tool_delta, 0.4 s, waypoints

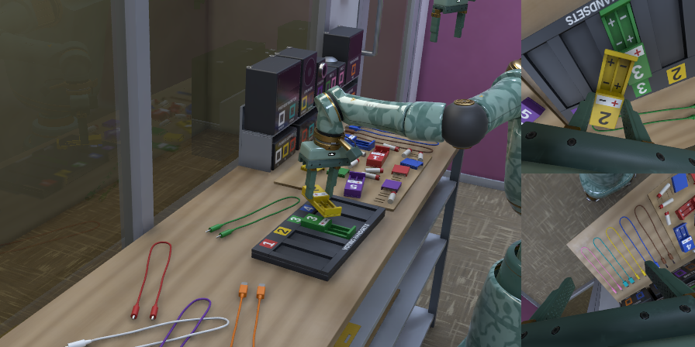R 575 445 2094, 0 100 0, -76 0 -65, 110. L 162 681 1457, -8 100 3, -91 -6 -40, 41. Base. Camera 1555, 2 40 92, 100 -4 0

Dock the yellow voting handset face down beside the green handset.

R500500500 L592562504493504437492 B500500500
